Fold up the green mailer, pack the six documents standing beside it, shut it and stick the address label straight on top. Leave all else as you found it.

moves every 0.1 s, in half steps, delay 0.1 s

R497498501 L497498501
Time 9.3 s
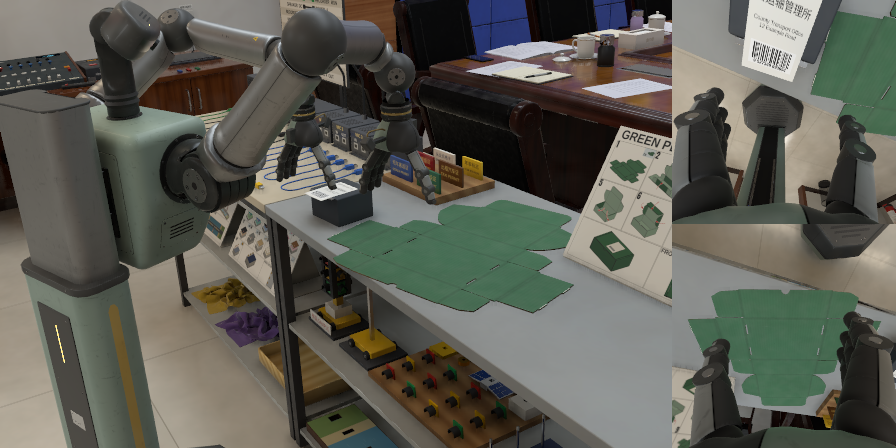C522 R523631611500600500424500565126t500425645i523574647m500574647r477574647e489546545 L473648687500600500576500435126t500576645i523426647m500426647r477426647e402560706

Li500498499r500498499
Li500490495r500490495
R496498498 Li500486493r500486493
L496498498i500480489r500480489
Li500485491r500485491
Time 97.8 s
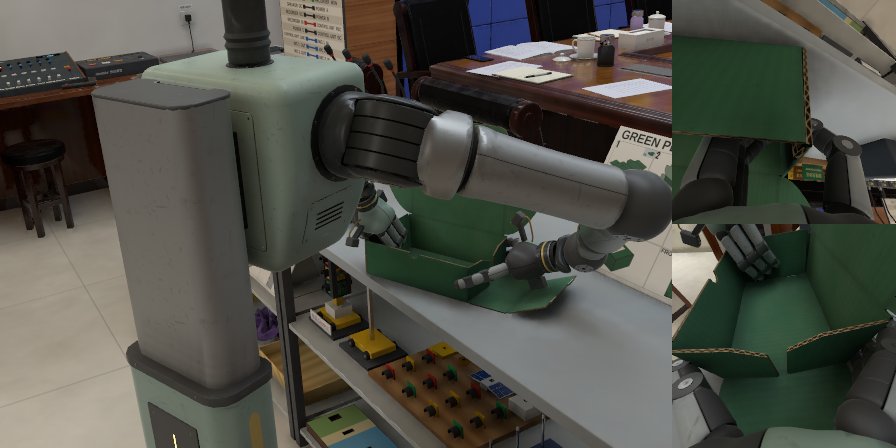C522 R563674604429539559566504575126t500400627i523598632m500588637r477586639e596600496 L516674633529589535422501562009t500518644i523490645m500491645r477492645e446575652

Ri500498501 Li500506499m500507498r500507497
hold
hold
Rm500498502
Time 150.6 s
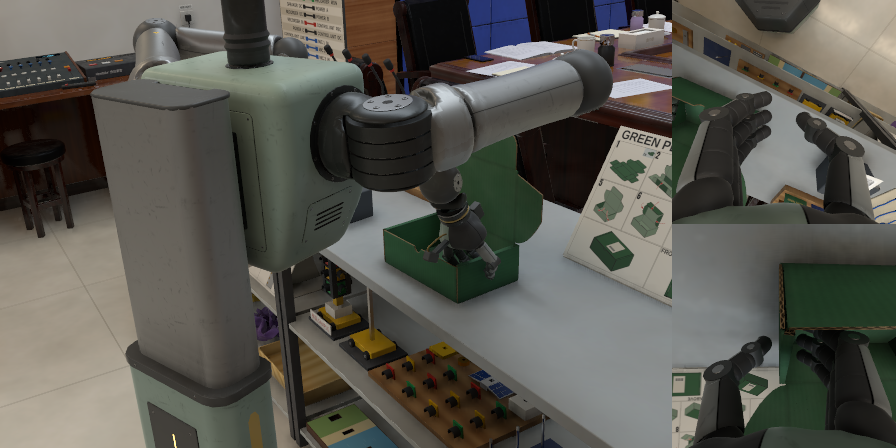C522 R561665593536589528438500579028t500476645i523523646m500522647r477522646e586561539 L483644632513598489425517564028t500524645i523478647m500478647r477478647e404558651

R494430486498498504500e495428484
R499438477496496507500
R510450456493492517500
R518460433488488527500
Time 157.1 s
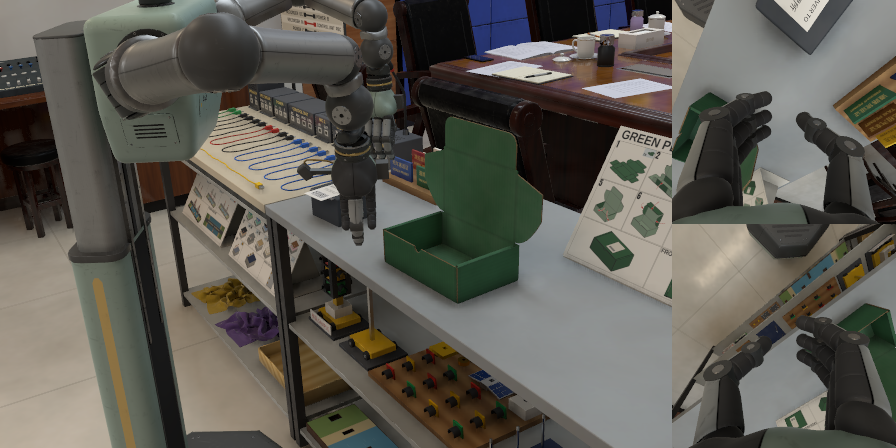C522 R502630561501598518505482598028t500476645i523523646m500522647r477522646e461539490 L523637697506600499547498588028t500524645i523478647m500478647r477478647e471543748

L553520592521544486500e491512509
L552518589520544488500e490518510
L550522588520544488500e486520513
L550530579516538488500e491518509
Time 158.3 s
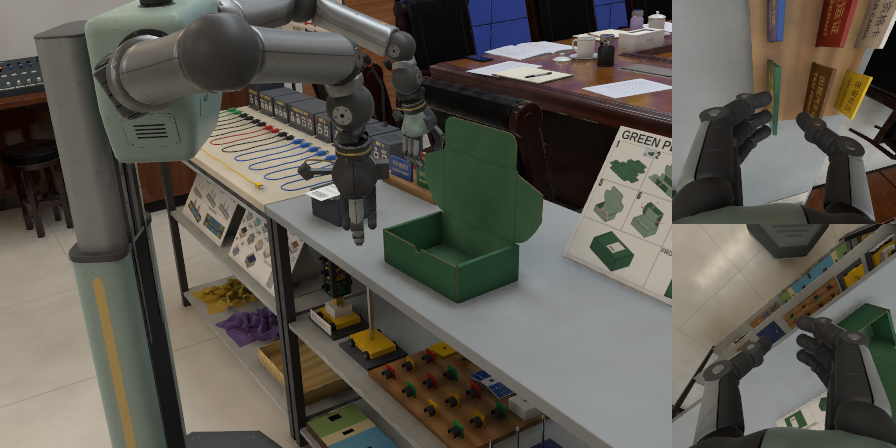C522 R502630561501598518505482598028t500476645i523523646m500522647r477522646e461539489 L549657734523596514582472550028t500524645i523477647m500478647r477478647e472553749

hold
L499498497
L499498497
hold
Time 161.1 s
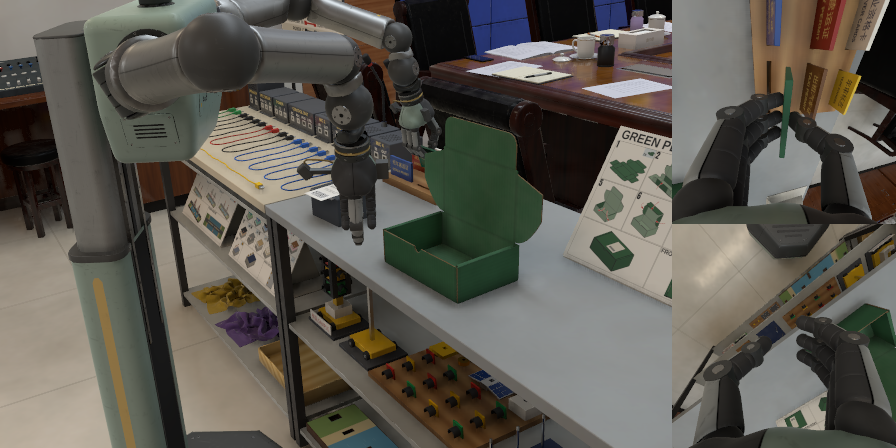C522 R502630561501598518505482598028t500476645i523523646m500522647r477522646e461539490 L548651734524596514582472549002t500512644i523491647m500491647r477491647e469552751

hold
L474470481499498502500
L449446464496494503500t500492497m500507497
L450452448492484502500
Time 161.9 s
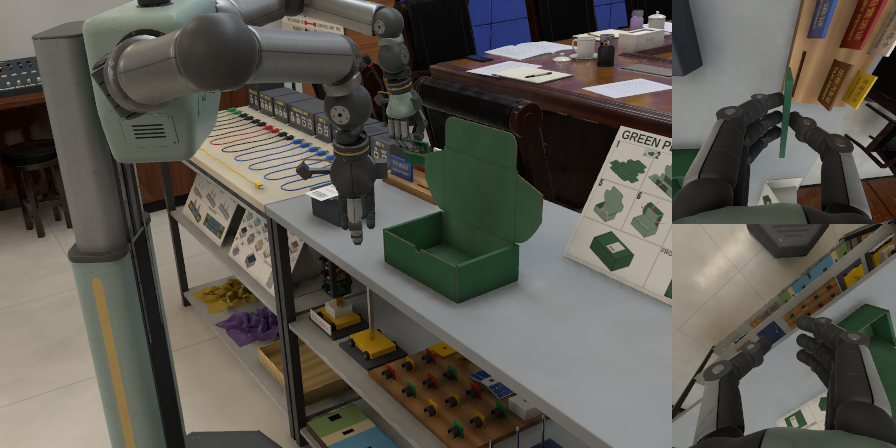C522 R502630561501598518505482598028t500476645i523523646m500522647r477522646e461539490 L538643719517598508572483567002t500512644i523491647m500492647r477492647e468550751

L473494436482468508500e515492490
L473492436482468508500
L473494436482468508500
L476496439482468508500
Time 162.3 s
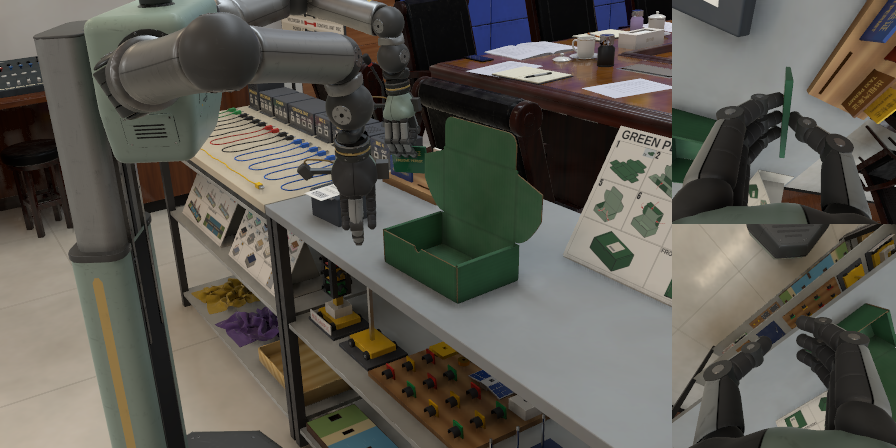C522 R502630561501598518505482598028t500476645i523523646m500522647r477522646e461539490 L533642705510599497553497584002t500512644i523491647m500492647r477492647e471549749

L476496439482468508500
L474496438481470510500
L474494438479470509500
L474494438480468507500
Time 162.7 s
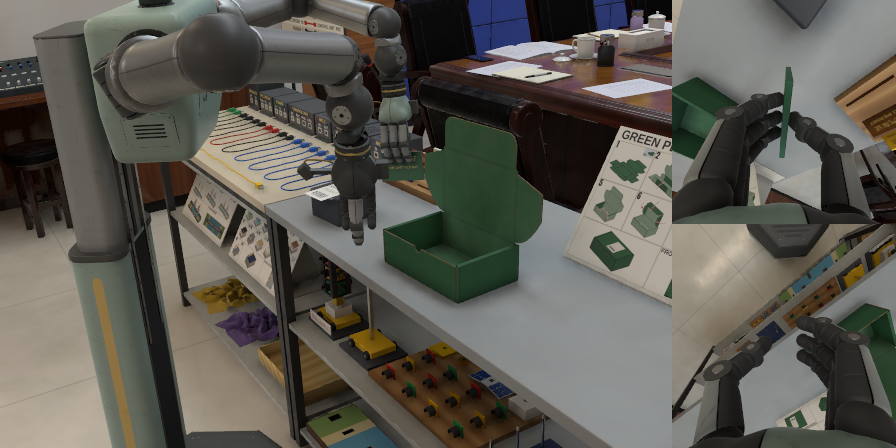C522 R502630561501598518505482598028t500476645i523523646m500522647r477522646e461539490 L528641691505599486532512594002t500512644i523491647m500492647r477492647e472551749

L474494438482468508500e503504499
L474496438482468508500e503504499
L477496438482468508500
L481498433480468507500
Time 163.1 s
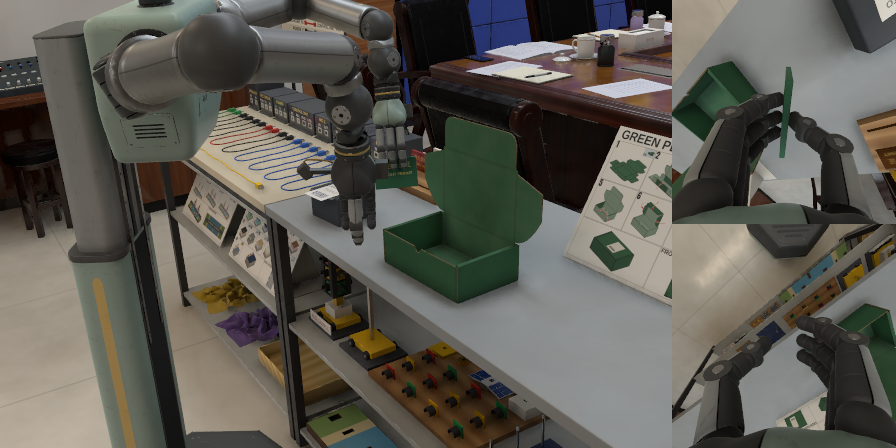C522 R502630561501598518505482598028t500476645i523523646m500522647r477522646e461538490 L523640677505596473507526596002t500512644i523491647m500492647r477492647e472553749

L491500432481470506500
L504502429481472506500
L516504424480476503500
L529510420479476500500t500493498e533518477
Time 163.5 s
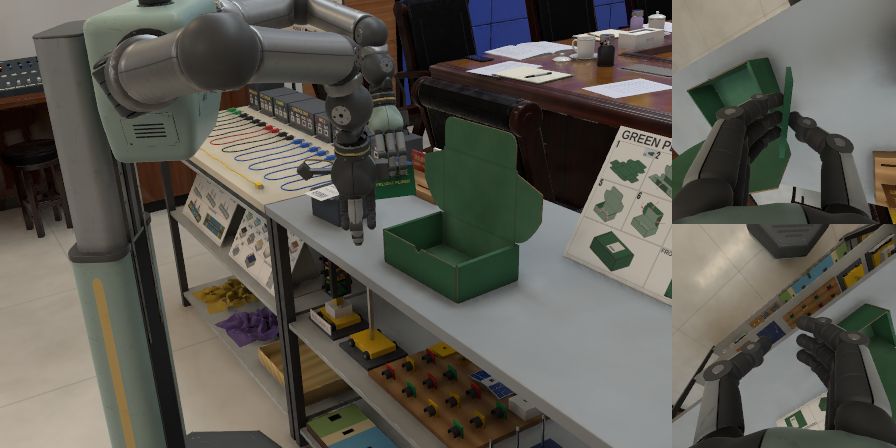C522 R502630561501598518505482598028t500476645i523523646m500522647r477522646e462538490 L523641662508592462485539591002t500512644i523491647m500492647r477492646e476557746

L543512416479476498500e538520468
L551514414479478498500e544526460
L554514413480478496500
L556514412480478496500
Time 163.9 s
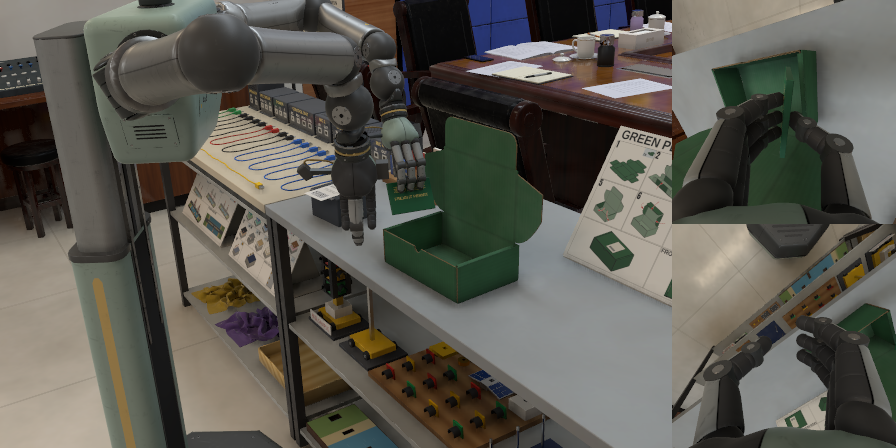C522 R502630561501598518505482598028t500476645i523523646m500522647r477522646e461539489 L533644643516585450470552580002t500512645i523492647m500492647r477492646e484562738

L555516414480478496500
L552522416480480494500
L547528425480482494500
L537550443480486491500e513558464
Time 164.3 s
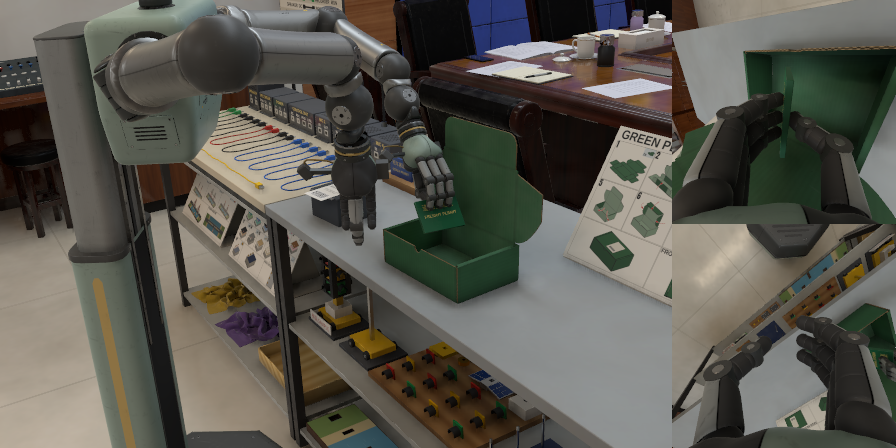C522 R502630561501598518505482598028t500476645i523523646m500522647r477522646e461539489 L546648625526577442460563566002t500512645i523492647m500492647r477492646e492571728

L526574460479490489500e502566471
L515586476481494490500
L507586488485498490500
L502566496
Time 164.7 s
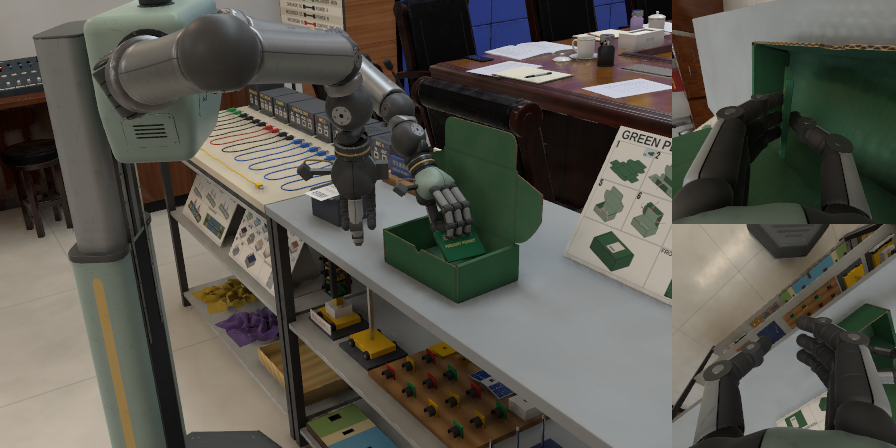C522 R502630561501598518505482598028t500476645i523523646m500522647r477522646e461539489 L551664616534567434460574554002t500512645i523492647m500492647r477492646e491585722

L499544502497500496500
L499520502
hold
hold
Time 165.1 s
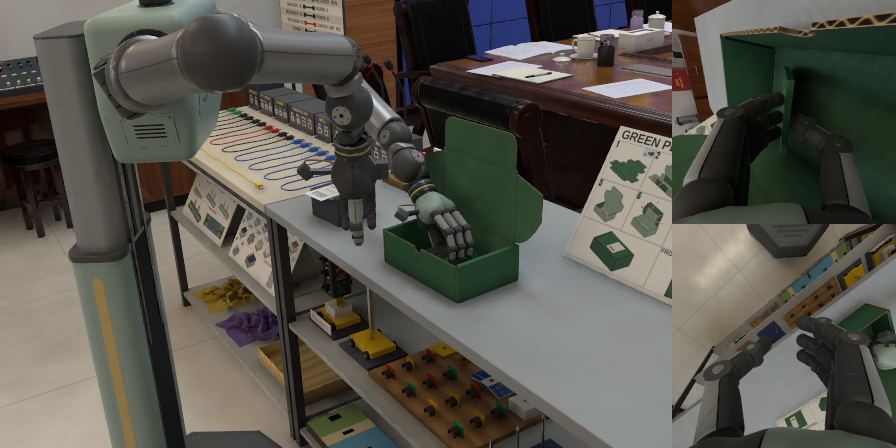C522 R502630561501598518505482598028t500476645i523523646m500522647r477522646e461539489 L552672616536564432462576552003t500512645i523492647m500492647r477492646e490590721

hold
hold
L498498504
L497498505
hold
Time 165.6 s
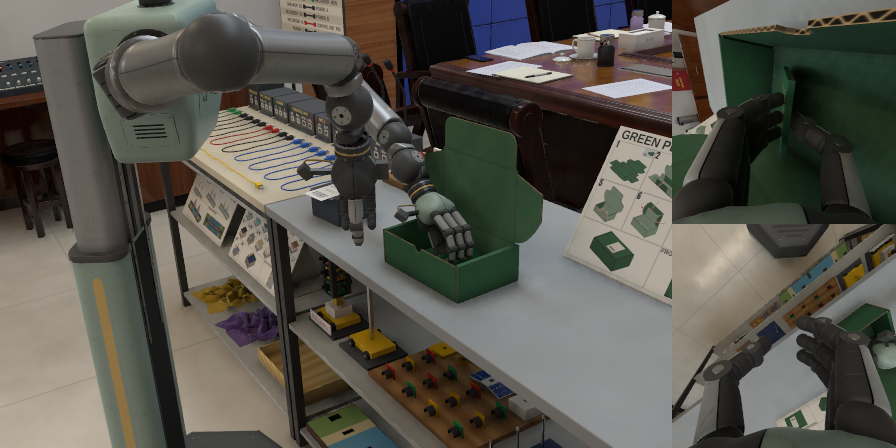C522 R502630561501598518505482598028t500476645i523523646m500522647r477522646e461539489 L552672616536564432462576552003t500512645i523492646m500492647r477492646e490589721

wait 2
Lt500496499i500503499m500504499r500503499
L496498503t500501500i500501500m500501500r500501500
L495498504i500499500m500499500r500499500
L497498505
L498498504t500500499i500498500m500499500r500499500
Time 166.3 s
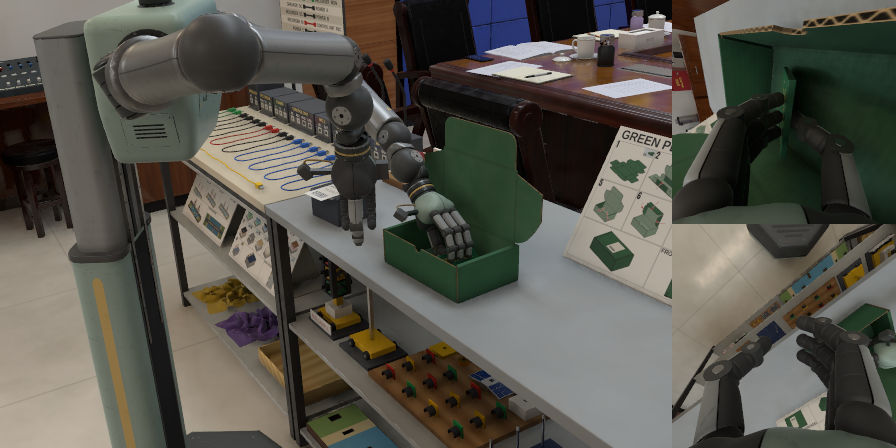C522 R502630561501598518505482598028t500476645i523523646m500522647r477522646e461539489 L551672617536564432462576552005t500514645i523491647m500491647r477491647e490589722

L494498506t500501500m500498500r500498500
L488496518t500505500i500495500m500495500r500495500
L480488533t500509500i500491500m500490500r500491500
L479466534504500502500t500510500i500489500m500489500r500489500e492468532
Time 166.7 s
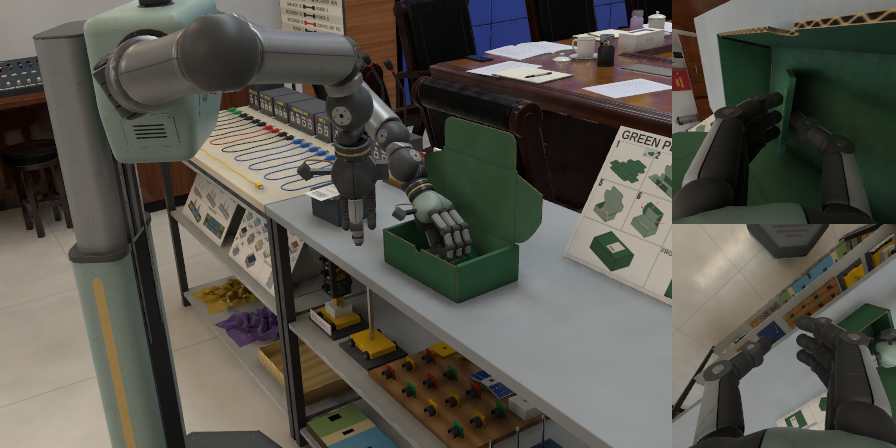C522 R502630561501598518505482598028t500476645i523523646m500522647r477522646e461539489 L550672620536565433462576552011t500517645i523488647m500488647r477487647e488588726

L482440529509500505500
L483420523514502508500t500504500
L483410523516506509500t500501500
L475420539519510508500t500499500
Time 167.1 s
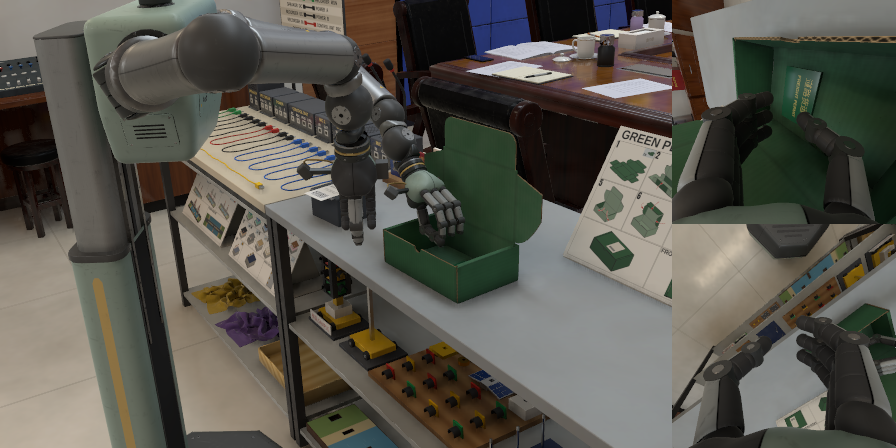C522 R502630561501598518505482598028t500476645i523523646m500522647r477522646e461539489 L545656626532572438459570559029t500525645i523478647m500478647r477478647e487576732

L463434555521516507500e494432524
L451456574524520506500e484438530
L443470585525524504500
L440476590525526504500
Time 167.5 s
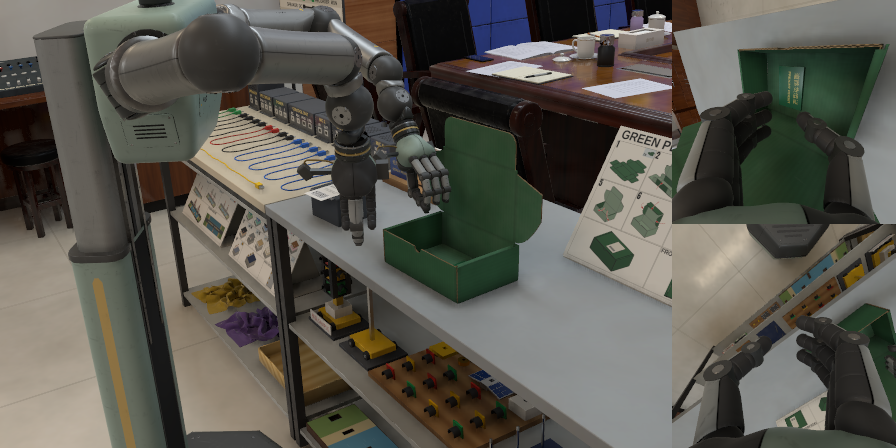C522 R502630561501598518505482598028t500476645i523523646m500522647r477522646e461539489 L535646641521582447467557575028t500524645i523478647m500478647r477478647e482564740

L441478589522526505500
L446480589523526503500
L452482590524528502500
L462486588522528501500e470474522
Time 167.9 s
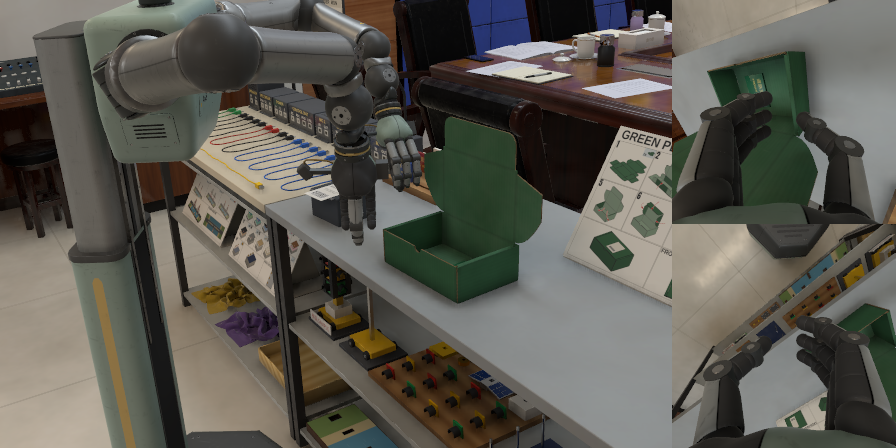C522 R502630561501598518505482598028t500476645i523523646m500522647r477522646e461539490 L525642658512589457479545587028t500524645i523478647m500478647r477478647e473557748

L473490588522528498500e474474515
L485494587522530496500
L493498589521532495500
L500502589519532494500
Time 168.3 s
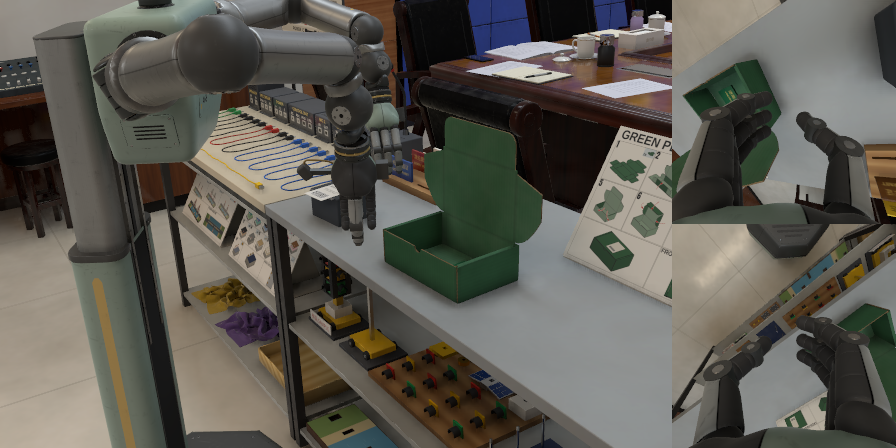C522 R502630561501598518505482598028t500476645i523523646m500522647r477522646e461539490 L520640677506595469500531595028t500524645i523478647m500478647r477478647e467554752

L503504588520532493500
L503504588521534491500
L505502589521534491500
L506502587518532492500
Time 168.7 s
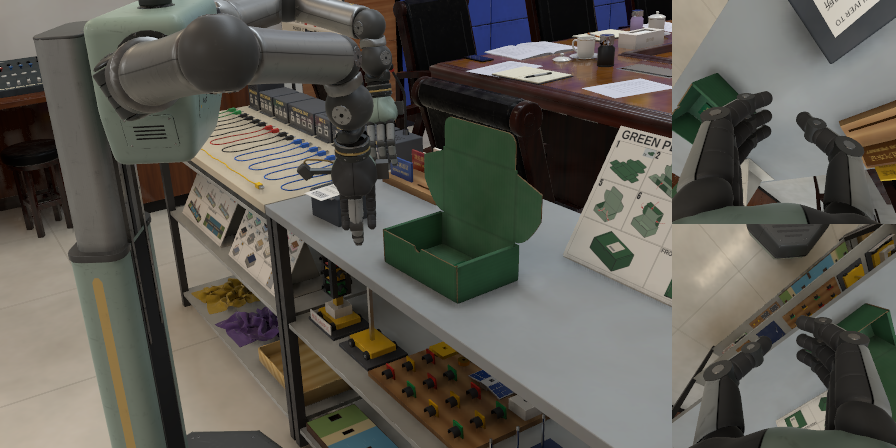C522 R502630561501598518505482598028t500476645i523523646m500522647r477522646e461539489 L520641697505598482526516595028t500524645i523478647m500478647r477478647e461553755

L506502587518530492500e478496511
L505504589521532491500e478494511
L506502587521534491500
L504504586518532492500
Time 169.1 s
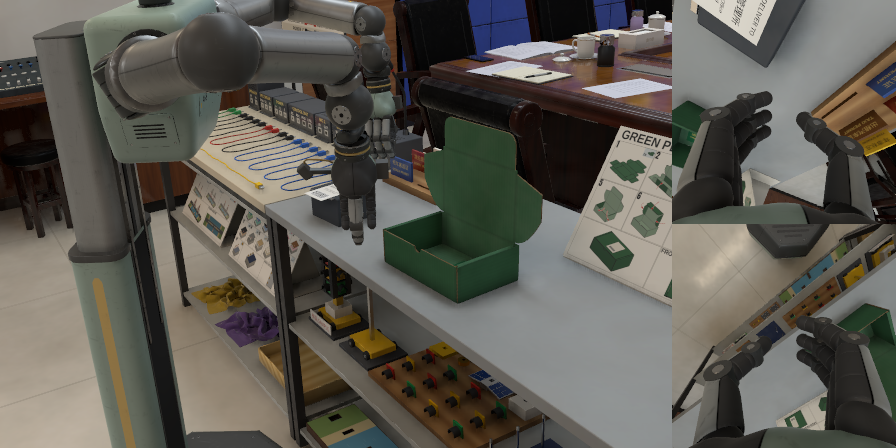C522 R502630561501598518505482598028t500476645i523523646m500522647r477522646e462538490 L522642719509599495552499586028t500524645i523478647m500478647r477478647e455553758

L502502585518532492500
L504502586519532490500
L504502586519532490500
L505502589521532491500
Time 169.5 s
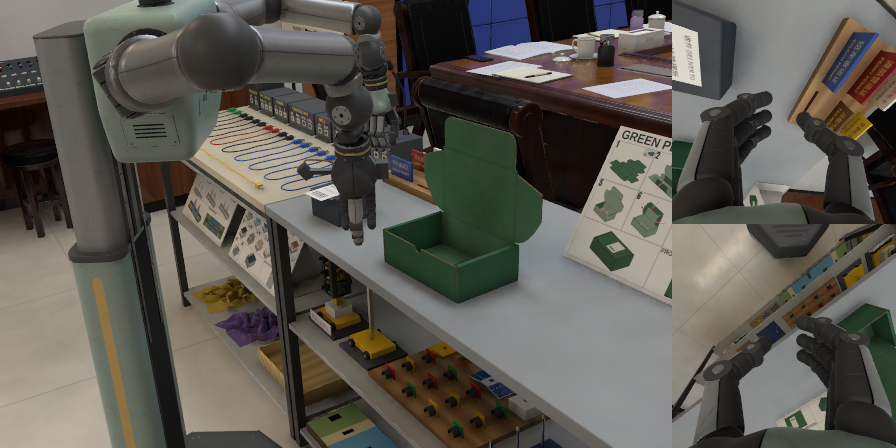C522 R502630561501598518505482598028t500476645i523523646m500522647r477522646e461539490 L523643738515599505570485570028t500524645i523478647m500478647r477478647e447555761

L505504584519532490500
L513516577516528491500
L521532570513520493500
L537552554508512498500
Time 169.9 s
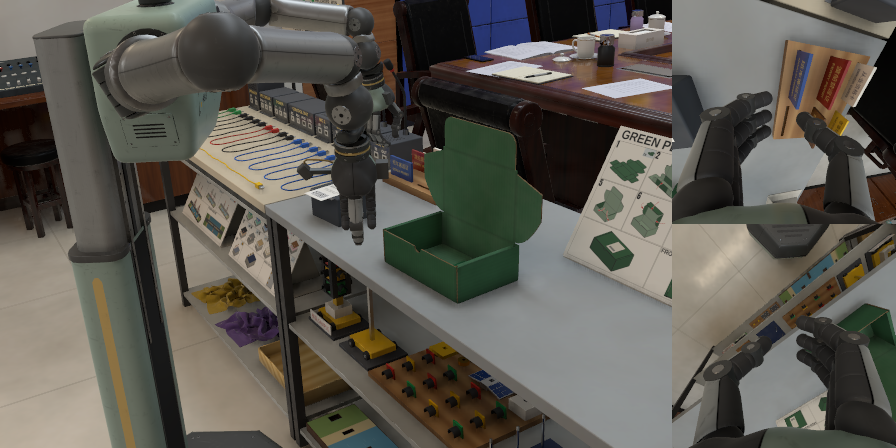C522 R502630561501598518505482598028t500476645i523523646m500522647r477522646e461538490 L525646754522597512581475553028t500524645i523478647m500478647r477478647e442558763

L545566538
Re502502501 L533546518501502498500e541498488
L512514504
hold
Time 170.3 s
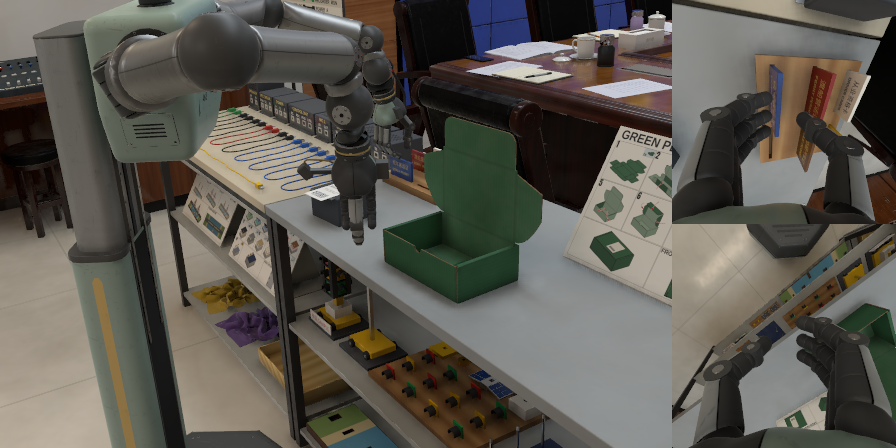C522 R503630561501598517505482598028t500476645i523523646m500522647r477522646e462539490 L533657762523596514583473549028t500524645i523478647m500478647r477478647e449558761

L493496496
hold
hold
L500500496
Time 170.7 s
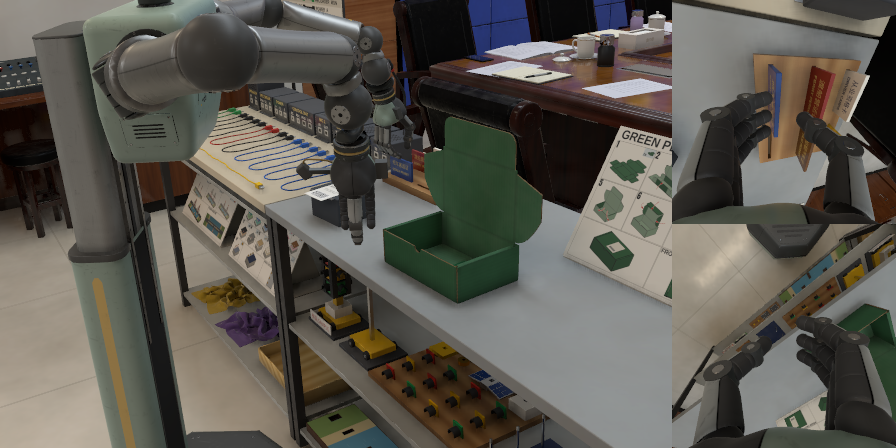C522 R502630561501598518505482598028t500476645i523523646m500522647r477522646e461539490 L532657761524596514583473550028t500524645i523478647m500478647r477478647e449558761

L501498494
hold
hold
L496498498
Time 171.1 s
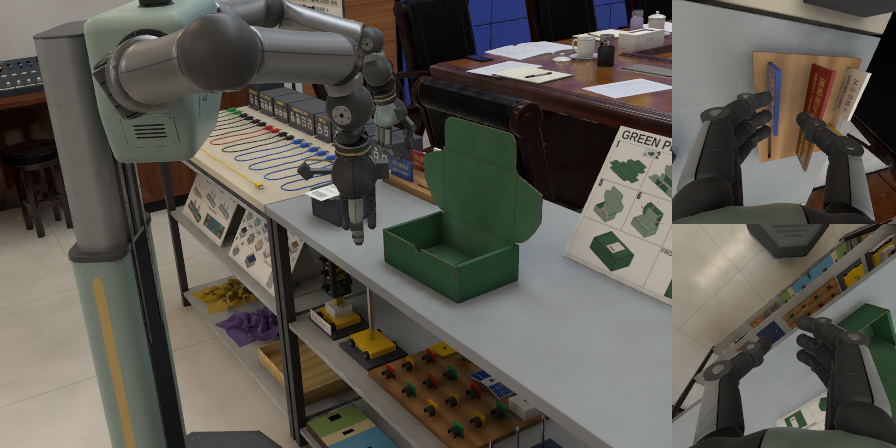C522 R502630561501598518505482598028t500476645i523523646m500522647r477522646e461539490 L533657761523596514583473549028t500524645i523478647m500478647r477478647e449558761

hold
L496508498t500496500i500504500m500504500r500504500
L496526495t500495500i500505500m500506500r500506500
L496536495t500495500i500505500m500506500
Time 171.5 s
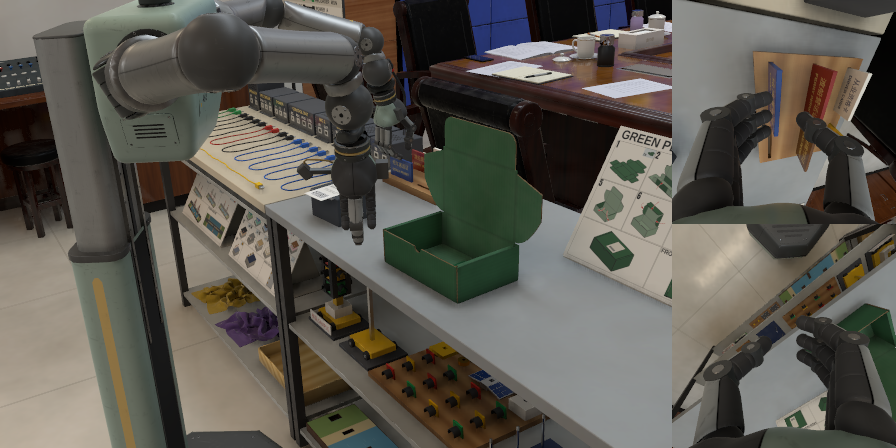C522 R502630561501598518505482598028t500476645i523523646m500522647r477522646e461539490 L533659760523596514583473550025t500522645i523480647m500480647r477479647e450558761

L496532498t500495500i500506500m500506500r500506500
L498522499t500495500i500505500m500506500r500506500
L496516498t500495500i500506500m500506500r500506500
L497510496t500495500i500506500m500506500r500506500
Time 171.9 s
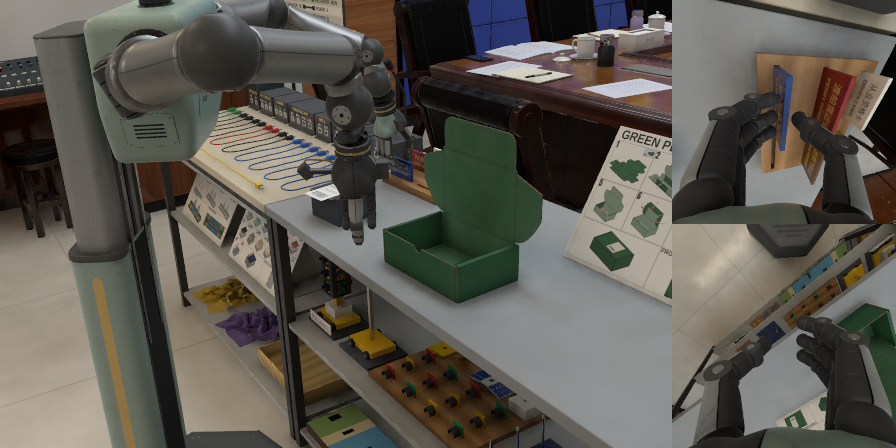C522 R502630561501598517505482598028t500476645i523523646m500522647r477522646e461539490 L532665760523596514583473550012t500517645i523486647m500487647r477487647e452560760

L498506499t500495500i500506500m500506500r500506500
L498502499t500495500i500506500m500506500r500506500
Lt500498499i500501499m500502499r500501499
Lt500493497i500502498m500503498r500502498
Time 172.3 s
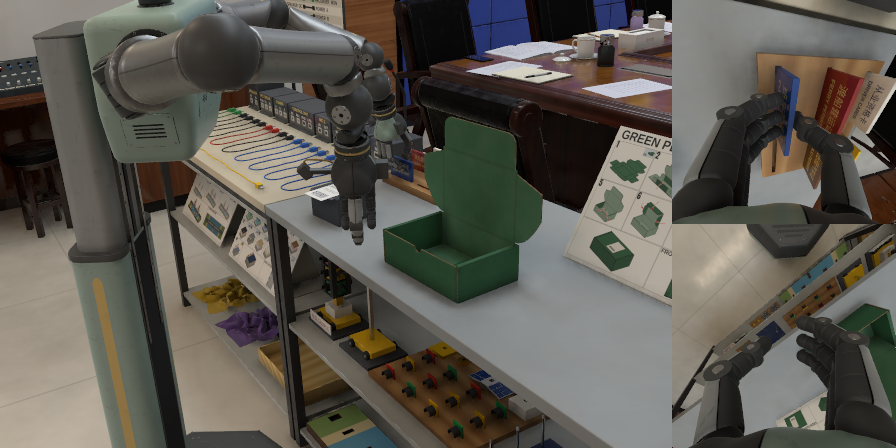C522 R502630561501598518505482598028t500476645i523523646m500522647r477522646e461539490 L532667760523596514583473550005t500515646i523491647m500492648r477492647e452560760

Lt500489495i500504498m500505497r500504498
L500496500t500488495i500505498r500505498
L498492499m500506498
L498488499
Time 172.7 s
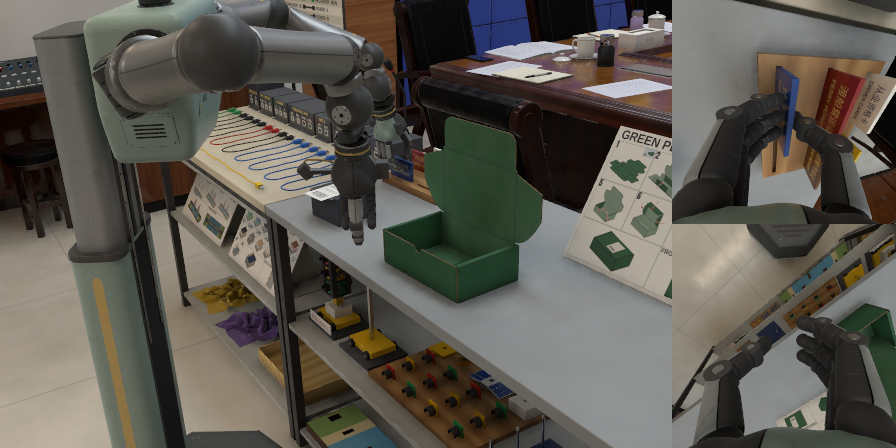C522 R502630561501598518505482598028t500476645i523523646m500522647r477522646e461539490 L532667760523596514583473550004t500513645i523491647m500491647r477491647e452560760

L498482499r500506498
L498474499m500507497
L498464499
L500452500
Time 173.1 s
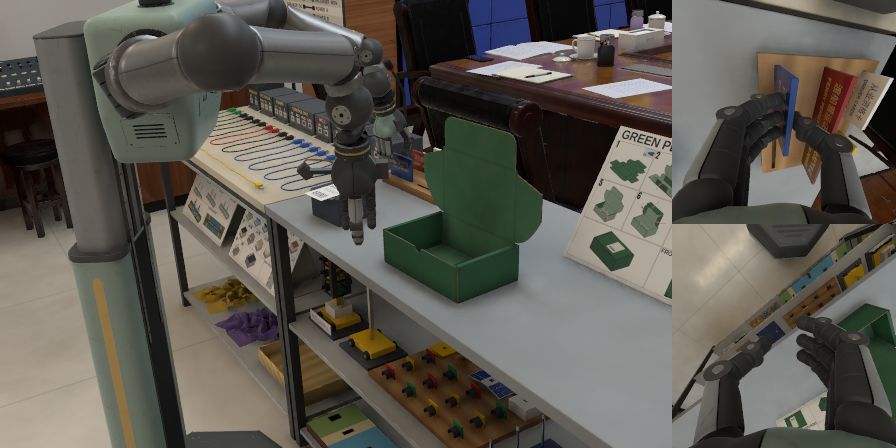C522 R502630561501598518505482598028t500476645i523523646m500522647r477522646e461539490 L532663760523596513583473550003t500512645i523491647m500491647r477492647e450559761

L498438499i500506498
L496440498
L496466498
L498490499
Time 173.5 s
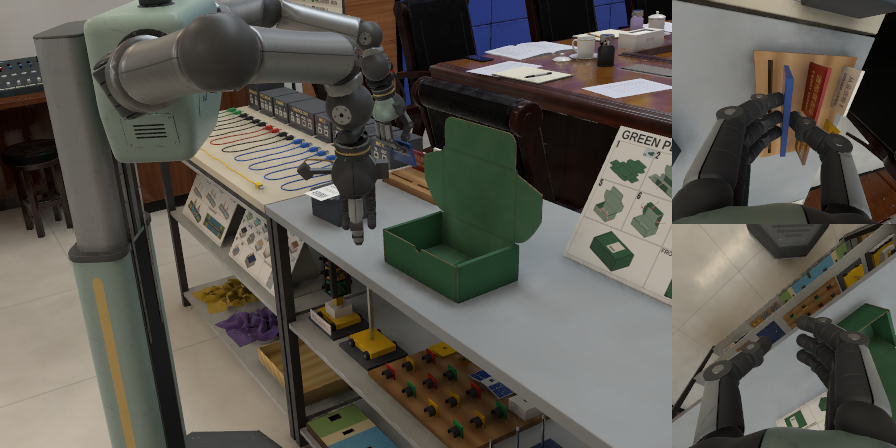C522 R502630561501598518505482598028t500476645i523523646m500522647r477522646e461539490 L532651760524596514582473549002t500512645i523491647m500491647r477492647e447557762

hold
hold
L475470480500498500500
L452444458497494501500
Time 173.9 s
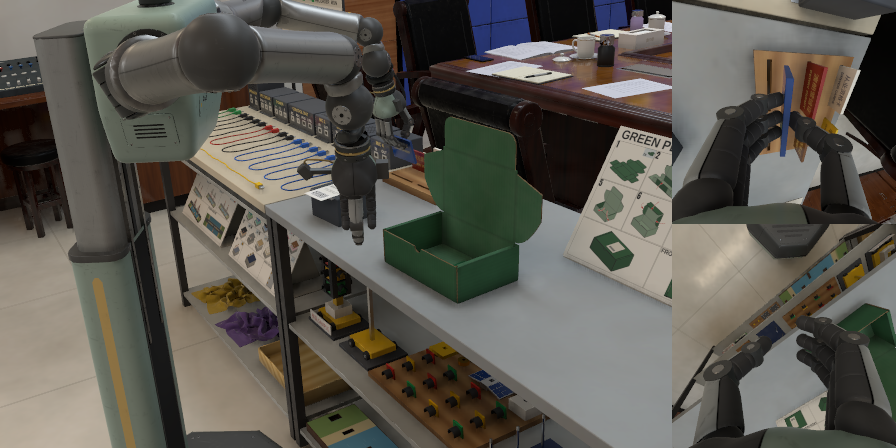C522 R503630561501598517505483598028t500476645i523523646m500522647r477522646e461539490 L531649759523596514582473550002t500512645i523491647m500491647r477492647e445557762

L459452437492484502500
L478476422487476507500
L489492415484472509500e543482484
L494496410483468511500
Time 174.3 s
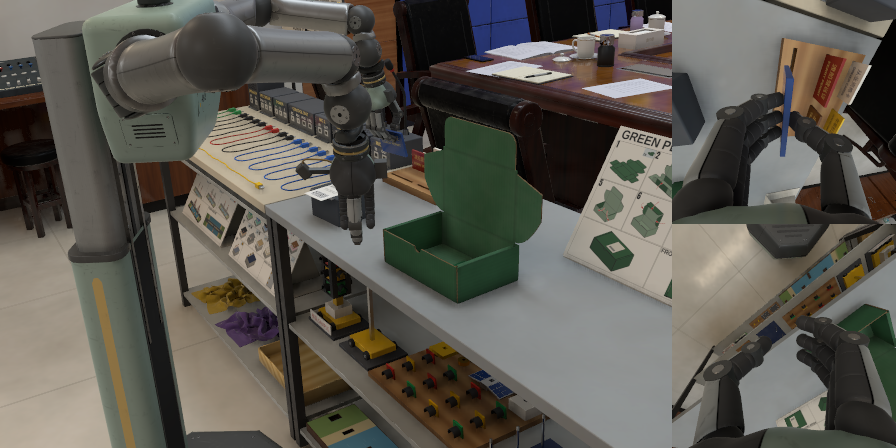C522 R502630561501598517505482598028t500476645i523523646m500522647r477522646e461539490 L525643745519598510576479562002t500512645i523491647m500491647r477492647e446555762

L493494412481468510500
L488494412481468510500
L486494411482468508500
L488494412482468508500
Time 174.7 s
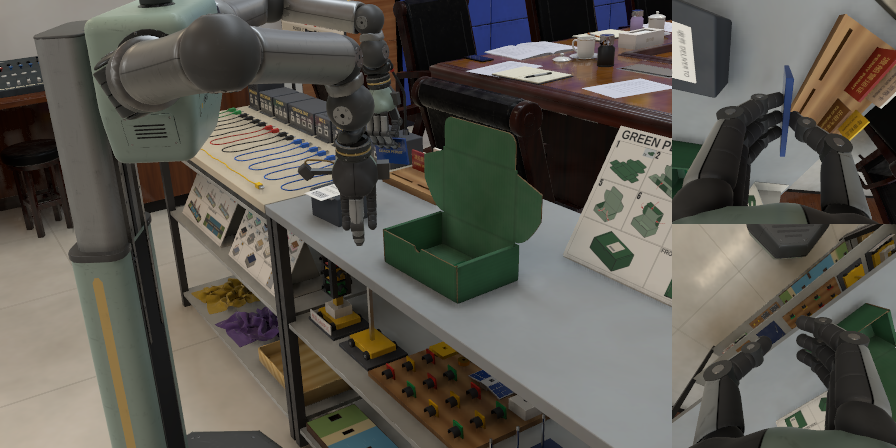C522 R502630561501598518505482598028t500476645i523523646m500522647r477522646e461539490 L524642726511599500559493580002t500512645i523491647m500491647r477492647e454553759

L491494411482468508500
L493494412482470508500
L490496413480470507500e525494486
L489496415480468507500e527494483
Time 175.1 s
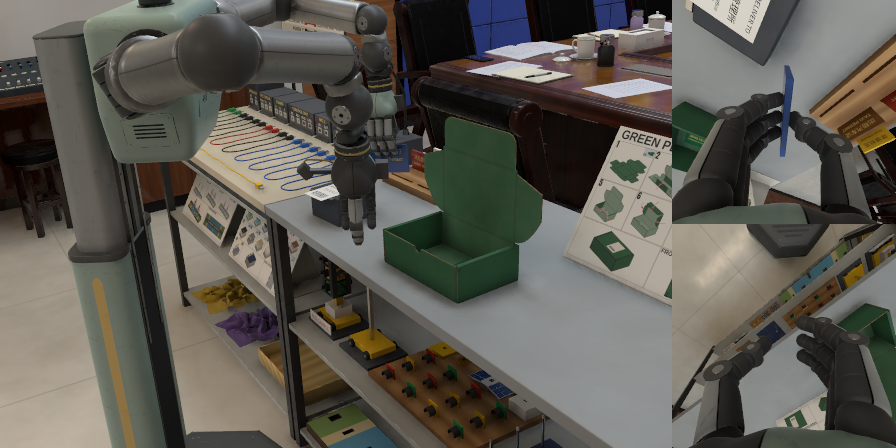C522 R502630561501598518505482598028t500476645i523523646m500522647r477522646e461539490 L522641704506599488535510593002t500512645i523491647m500491647r477492647e461552756

L489494415482468508500
L490494413482468508500
L489496415482470508500
L490494413480468507500
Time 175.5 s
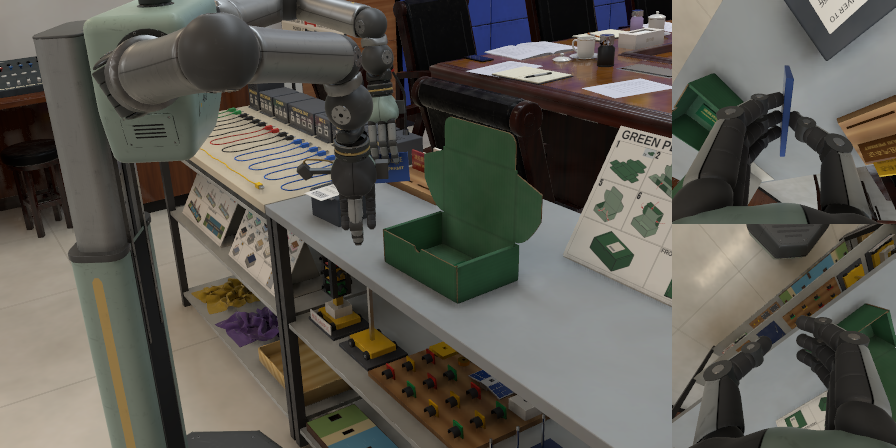C522 R502630561501598518505482598028t500476645i523523646m500522647r477522646e461539490 L520640685505597476511523597002t500512645i523491647m500491647r477492647e467553752

L495496416480470507500
L501498414480470507500e529506479
L511502413479472505500e532504479
L520504413480474503500
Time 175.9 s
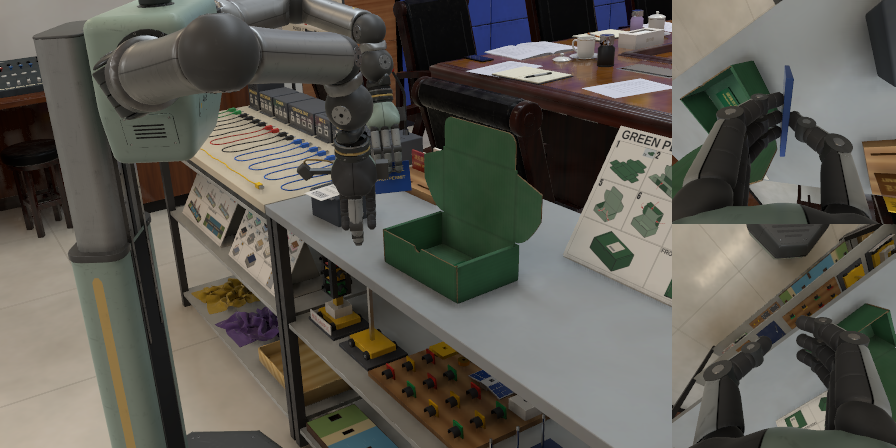C522 R502630561501598518505482598028t500476645i523523646m500522647r477522646e461539490 L521640669506594465491535593002t500512645i523491647m500491647r477492647e472554749

L532506415479474500500
L542510414479474498500
L549510413479476498500
L555512414479478498500
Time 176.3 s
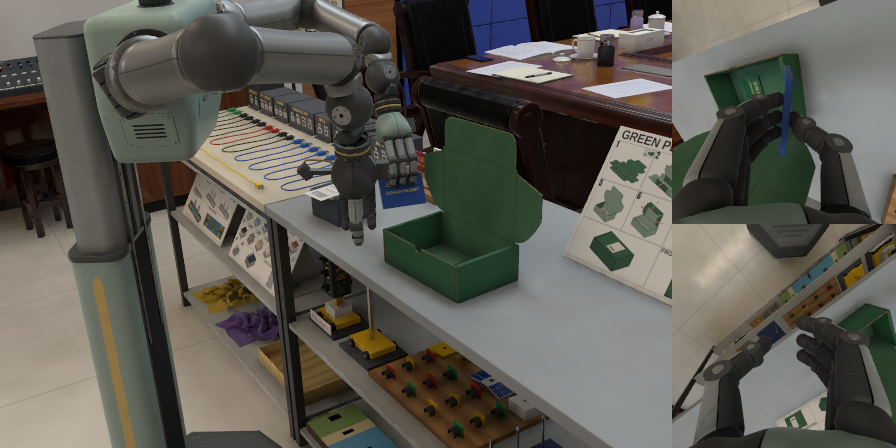C522 R502630561501598518505482598028t500476645i523523646m500522647r477522646e461539490 L529642650514588454473548583002t500512644i523491647m500491647r477492647e481560741

L557512415480478496500e539532457
L554514416480478494500e538530455
L552520419479478493500
L548530428479480493500
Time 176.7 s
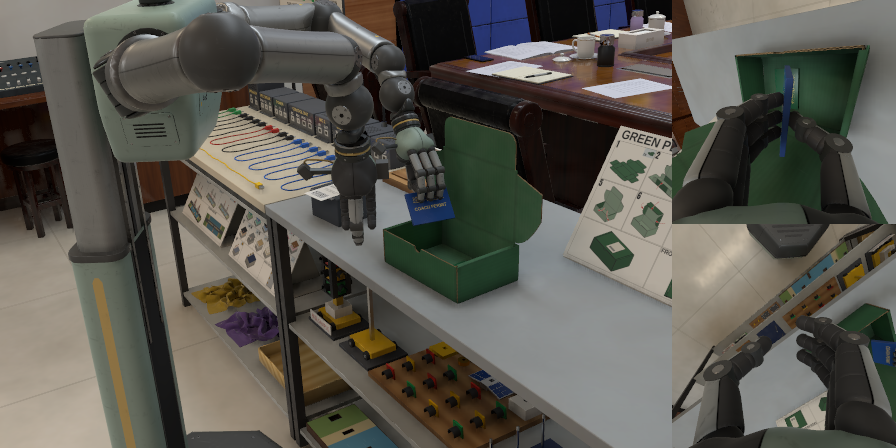C522 R502630561501598518505482598028t500476645i523523646m500522647r477522646e461539489 L542646631524579444462561570002t500512644i523491647m500491647r477492647e489567732

L537550445480486491500t500491496i500506497m500507497r500507497
L524572463481492490500
L514584478481496490500e494568481
L507584490485496490500
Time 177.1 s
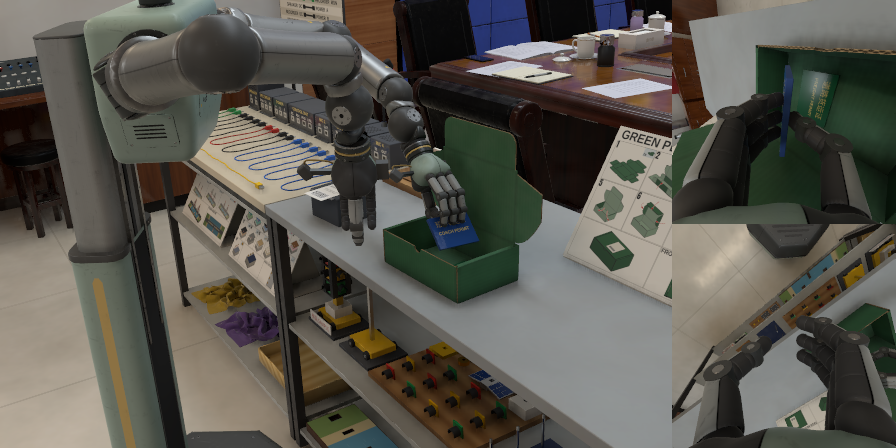C522 R502630561501598518505482598028t500476645i523523646m500522647r477522646e461539489 L550658619533569435459572556002t500512644i523491646m500492647r477492647e491581726

L503564499491498491500
L499546502497500496500
L499522502
hold
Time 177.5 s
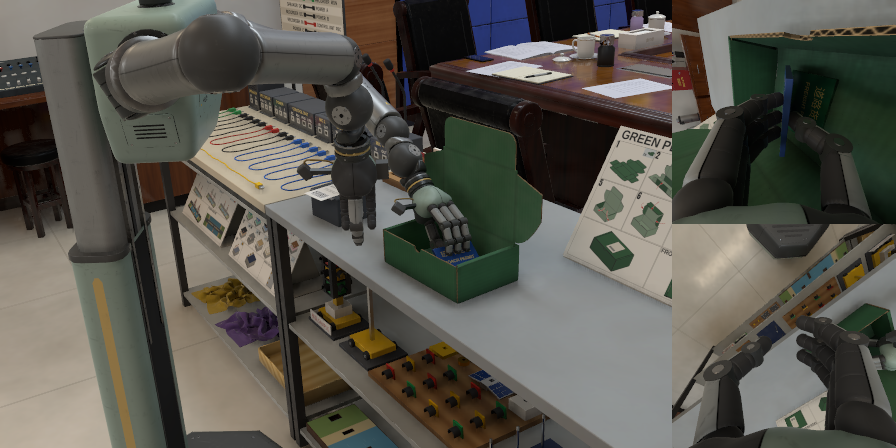C522 R502630561501598518505482598028t500476645i523523646m500522647r477522646e461539489 L551670618536564432462576552002t500512644i523491646m500492647r477492647e490588723

hold
hold
hold
hold
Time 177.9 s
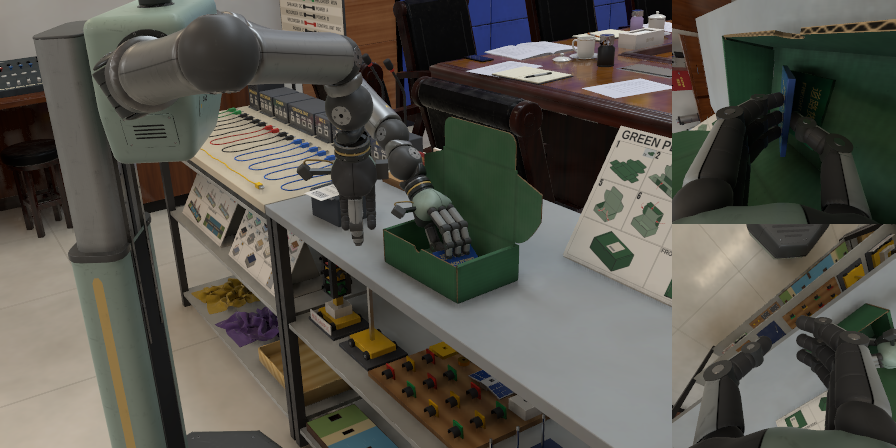C522 R502630561501598518505482598028t500476645i523523646m500522647r477522646e461539489 L550671618536564432462576552002t500512644i523492646m500492647r477492647e489588723

L498498504
L497498505
hold
hold
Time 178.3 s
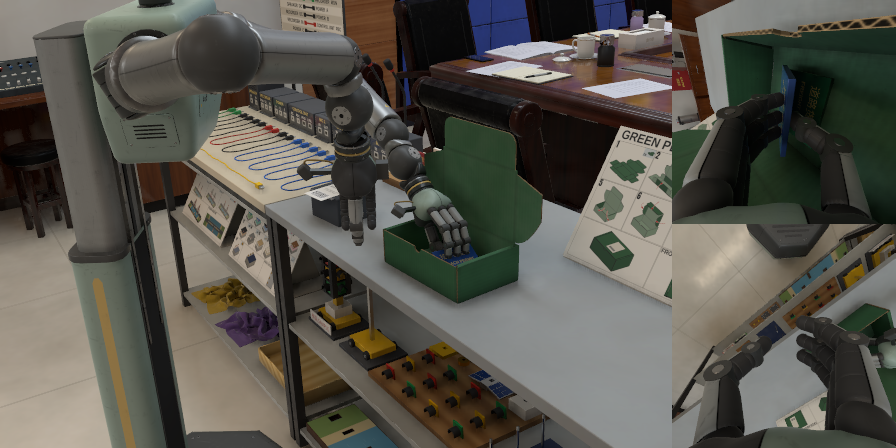C522 R502630561501598518505482598028t500476645i523523646m500522647r477522646e461539489 L550671618536564432462576552002t500512644i523492646m500492647r477492647e489588724

hold
Lt500495498i500503499m500504498r500504498
L498498504t500499500i500501500m500501500r500501500
L497498505t500501500i500499500m500499500r500499500
L495498504
Lt500501500i500499500m500499500r500499500
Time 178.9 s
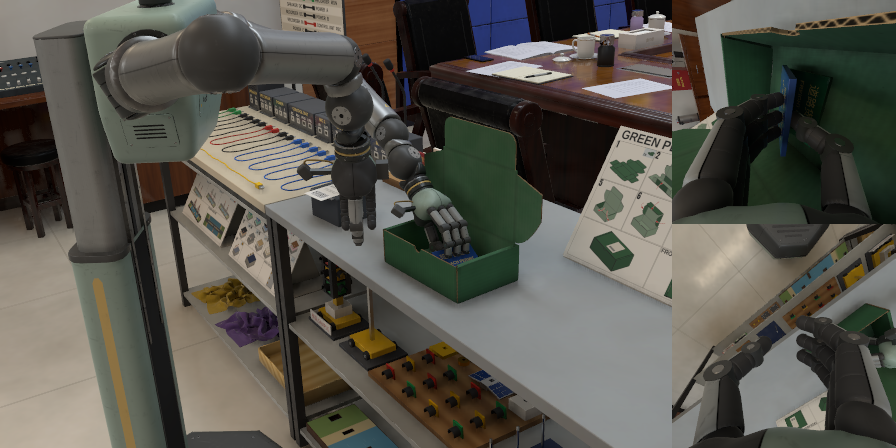C522 R502630561501598518505482598028t500476645i523523646m500522647r477522646e461539489 L550671619536564432462576552005t500514645i523491647m500491647r477490647e489588724

L495498504i500498500m500499500r500499500
L488496518t500504500i500495500m500495500r500495500
L480490533t500509500i500491500m500490500r500491500
L479468534504500502500t500511500i500489500m500489500r500489500
